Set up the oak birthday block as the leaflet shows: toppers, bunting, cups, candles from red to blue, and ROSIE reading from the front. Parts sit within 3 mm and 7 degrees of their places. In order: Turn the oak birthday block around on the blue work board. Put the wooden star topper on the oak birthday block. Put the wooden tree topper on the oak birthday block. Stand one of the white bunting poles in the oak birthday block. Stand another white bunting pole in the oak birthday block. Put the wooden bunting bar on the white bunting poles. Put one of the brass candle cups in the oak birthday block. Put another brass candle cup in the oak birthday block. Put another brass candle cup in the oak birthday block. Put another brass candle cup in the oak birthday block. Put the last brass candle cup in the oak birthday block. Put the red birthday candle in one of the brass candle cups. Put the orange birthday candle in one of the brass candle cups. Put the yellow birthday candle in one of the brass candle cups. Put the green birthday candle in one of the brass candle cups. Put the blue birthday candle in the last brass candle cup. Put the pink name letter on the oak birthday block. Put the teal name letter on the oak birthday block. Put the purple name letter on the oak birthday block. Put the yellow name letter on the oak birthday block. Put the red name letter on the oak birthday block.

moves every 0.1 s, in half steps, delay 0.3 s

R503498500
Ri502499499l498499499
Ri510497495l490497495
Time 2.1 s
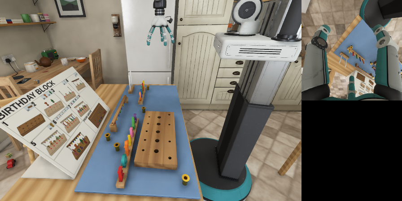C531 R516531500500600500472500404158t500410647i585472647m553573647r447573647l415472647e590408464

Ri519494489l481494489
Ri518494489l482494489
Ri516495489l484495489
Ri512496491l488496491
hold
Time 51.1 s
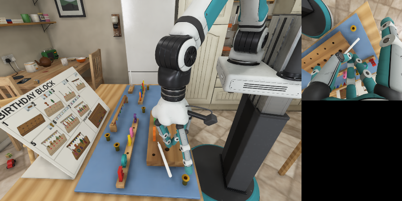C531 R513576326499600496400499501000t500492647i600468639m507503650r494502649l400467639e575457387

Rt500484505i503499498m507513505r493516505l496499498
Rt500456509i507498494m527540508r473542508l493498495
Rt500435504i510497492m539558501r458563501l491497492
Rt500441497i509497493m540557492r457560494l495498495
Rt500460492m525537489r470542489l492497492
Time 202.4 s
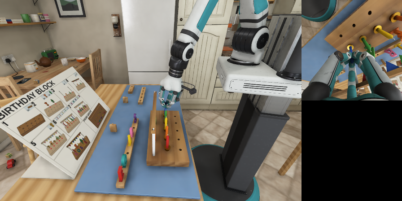C531 R518587393479598501402479506006t500489647i510497647m506509647r493510647l489497647e584441415

R501508502501500504500
R500504500
R501500502500500503500
R501498502
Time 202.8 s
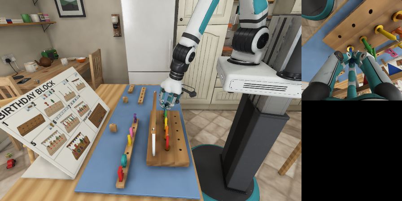C531 R518589393476597502403475507006t500490647i510497647m507509647r493510647l489497647e583442414

hold
Rt500503498i496502497m497496497r503495497l506502496
R501500502t500501499i498501499m499499499r501498499l502501499
Rt500499500i501500500m500501500r500501500l499500500
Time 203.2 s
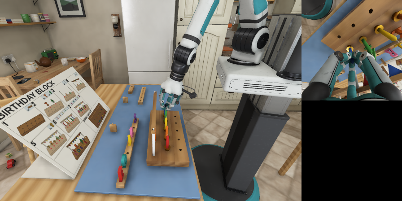C531 R518590393474597502404474507006t500490647i510497647m507509647r493510647l489497647e582442413

Rm500501500
Rt500499500i501500500m500501500r499501500l499499500
R504498502t500499500i501500500m501501500l499499500
Rt500497500i503499500m502502500r498502500l497499500
R503494500t500494500i506498499m504504499r497504499l494498499
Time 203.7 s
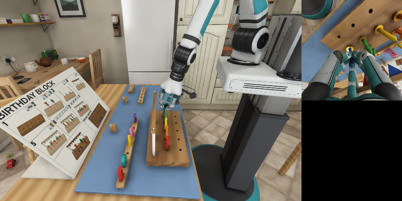C531 R518590393474597502404474507009t500488647i511496648m507511648r493511648l488497648e582442413

R503488500t500493500i507497499m504505499r496505499l493498499
R507476502
R511466501500500497500l497499500
R521460494500500487500
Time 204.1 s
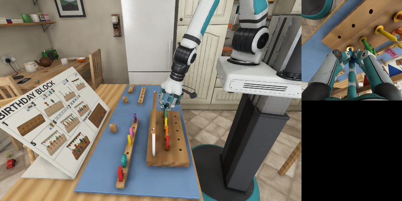C531 R518589393474597502404474507015t500485647i514496647m509512647r491513647l486496647e583442413

R530460486498500478500
R537468470497500471500
R541476461496500467500
R532476469498500476500
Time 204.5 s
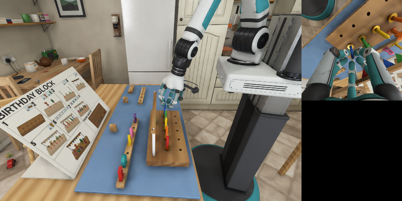C531 R520583392478597502403478507024t500480647i519493647m512516647r488517647l481494647e588439416

R518474488500500487500
R510482500
R504492502
R501498502499500498500
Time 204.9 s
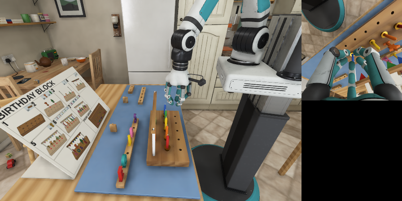C531 R528577385497600500400497507025t500480647i519493647m512516647r488517647l481494647e591438415

hold
hold
hold
hold
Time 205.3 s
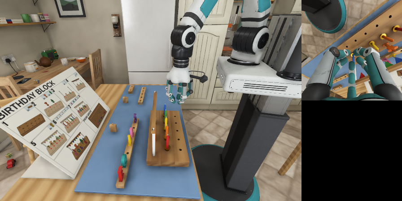C531 R529575385500600500400500507025t500480647i519493647m512516647r488517647l481494647e592438416

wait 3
Rt500496501i505499502m502503501r498503501l495498502
Rt500480506i526492507m512516506r488516506l475491507
Rt500458506i561481502m526536506r474536506l439480502
Rt500446501i576475488m532544502r465548500l423475488
Rt500451494i568478476m530542494r470541494l431478476
Rt500468493
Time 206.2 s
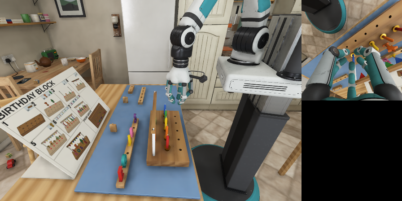C531 R529575385500600500400500507035t500474649i526491649m515520649r485521649l474492649e592438416

hold
Rt500495498i507498494l494498494
hold
Rr499501500
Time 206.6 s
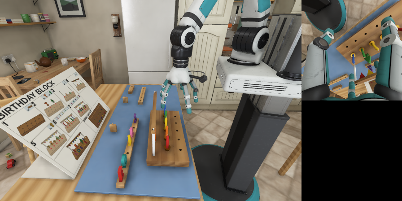C531 R529575385500600500400500507153t500415648i605466635m549568649r450568648l394466635e592438416

R501496502t500508500m498497500r502497500
R500488500t500512500m496494500r504494500
R493480495t500512500m494492500r506491500
R483478486t500509500m494492500r506491500
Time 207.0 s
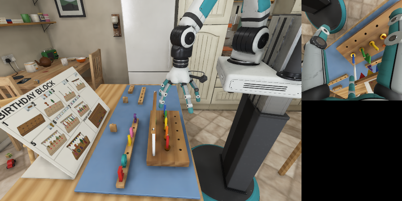C531 R529575385500600500400500507158t500410646i612464630m553573647r447572646l388464630e592438416

R478478479t500506500m494492500r506491500
R474480478t500505500m494491500r507492500
R472482479t500504500m494491500r507491500
R468482477t500505500m493491500r507491500
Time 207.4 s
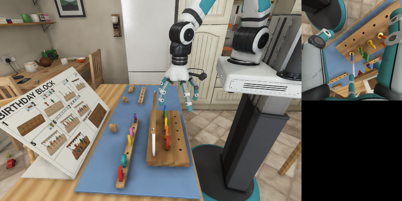C531 R527572384500600500400500507140t500423647i612464630m546564647r454563647l388464629e592437416

R460480473t500507500m493491500r507491500
R449478469t500508500m493491500r507491500
R439474470t500508500m493491500r507491500
R432472470499500498500t500508500m493491500r507490500
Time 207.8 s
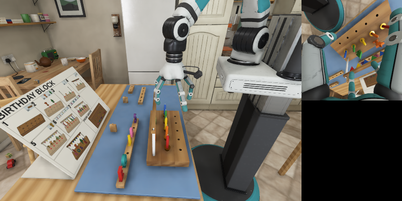C531 R520568378500600500400500507119t500430647i612464630m539554647r462553647l388464629e589439414

R429472473t500508500m493490500r507490500
R427472477t500508500m493490500r507490500
R426474486500500500500t500509500m493490500r507490500
R427476490t500510500m493490500r507490500
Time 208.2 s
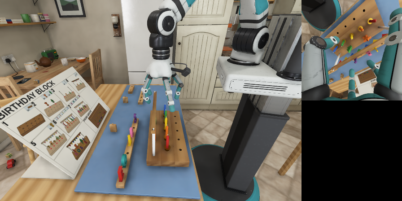C531 R507563371501600500400501507095t500439647i612464630m531543647r470542647l388464629e582443410

R432486493500502500500t500510500m493490500r507490500
R442498496t500511500m493490500r507490500
R455514498500500500500t500511500m493490500r507490500
R469530497t500511500m493490500r504495500
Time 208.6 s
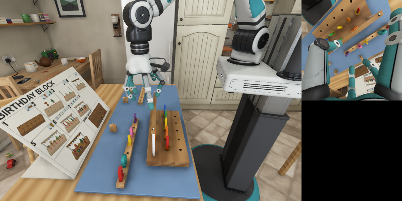C531 R491557367502600500400502507068t500450647i612464630m523532647r478531647l388464629e572449407

R481548495t500511499m496495499r504495499
R489564496t500511500m497496499r503496499
R493574495t500511500
R499578496t500502499m497496499r502497499
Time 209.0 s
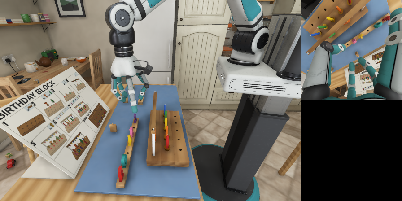C531 R480560366503600500400503508041t500464647i612464630m515520647r486520647l388464629e563456404

R502576496t500511494i497501503m493489494r507490494l502500502
R503568500t500502500i501500500m500500501r500500501l499500500
R503556500
R503544500t500499503m504506503r496505503
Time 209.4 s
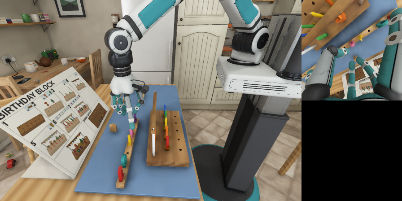C531 R477576364503600500400503508027t500476646i612464630m512516646r488516646l388464629e557464401

R503534500t500505498i499500501m498497498r502496498l502500501
R504530502t500501500i500499500m501501500r499501500l501500500
R503524500
R501520502
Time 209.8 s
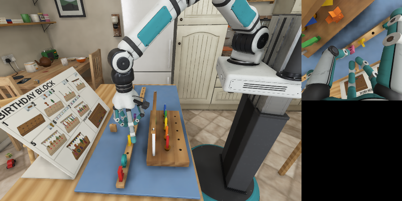C531 R477590364503600500400503508024t500478646i613464629m511515647r489516647l387463629e553469399

R503512503l499500500
hold
R503498500
hold
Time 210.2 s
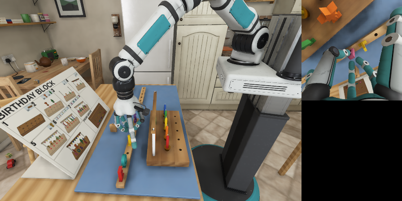C531 R477596364503600500400503508024t500480646i613463629m512516646r488516646l388464629e551473398

hold
hold
Rt500501500m499499500r501499500
Rt500504500m497496500r503496500
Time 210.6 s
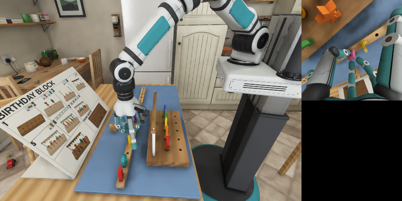C531 R477597364502600500400502508024t500480646i613463629m512516647r488516647l387464629e551473398

hold
Rt500504500m497496500r503496500
Rt500504500m497496500r503496500
Rt500504500m497496500r503496500
Rt500504501m497495500r503496500
Rt500501500m496495499r504495499
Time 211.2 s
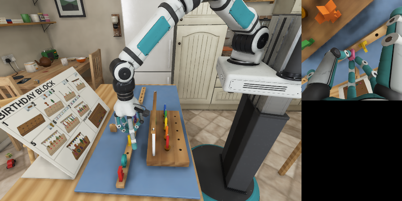C531 R477597364502600500400502508016t500484646i613463629m509513647r491513647l387464629e551473398

Rt500502498m498498498r502498498
Rt500506496i498501502m497496496r503496496l502501502
R503496503t500507496i494502506r503496496l506502505
R503484503t500507497i493503506m497496497l507502506
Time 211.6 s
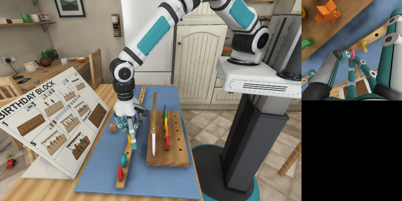C531 R477596364502600500400502508009t500486648i613463629m507509648r493510648l387464629e551473398

R503470500i493503506l506502505
R504454499i495502504l506502505
R506440498i498501502l506502505
R511416494l506502504
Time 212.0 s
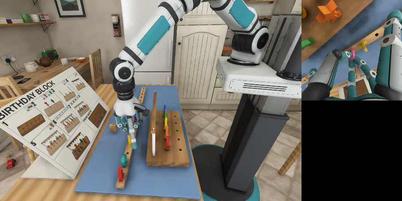C531 R477596364502600500400502508008t500487646i607465634m507509646r493509646l392465634e551472399

R520398489l503501502
R534390482
R549394475l503501501
R570408466
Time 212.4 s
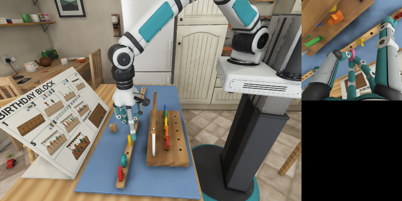C531 R478583363502600500400502508008t500487646i601467639m507509647r493509646l399467639e556466400

R589430463i499500500m496496498r503495498l504501502
R602462460l505501503
R609492460500500500500i498500501m496495497l505501503
R607526457i495501503
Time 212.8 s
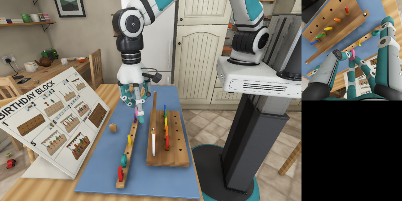C531 R489561358502600500400502508008t500487646i601467639m507509647r493509646l403469641e568453402

R597552457498498501500
R578578459
R562592465500500500500
R541596474500500500500i498501501r503495497
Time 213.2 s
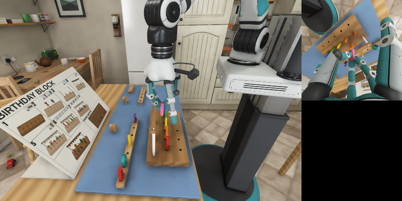C531 R511558348501600500400501508008t500487646i599468640m506509647r493509647l408470644e582445402

R524586485498500501500
R512564495
R506542501i498501501
R501520502
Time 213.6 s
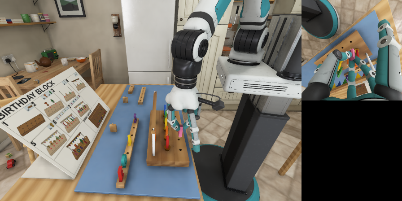C531 R525578340500600501400500507008t500487646i595469642m506509647r493509647l408470644e581449394

R501504502
hold
hold
R501500502
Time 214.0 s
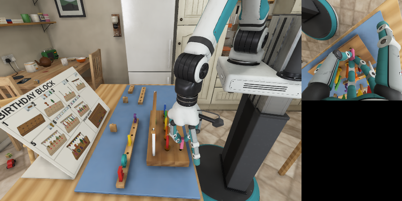C531 R526588340500600500400500507008t500487647i593470644m506509647r493509647l408470644e578453390

R501502502
R501504502
R501506502
R501508502
R501510502
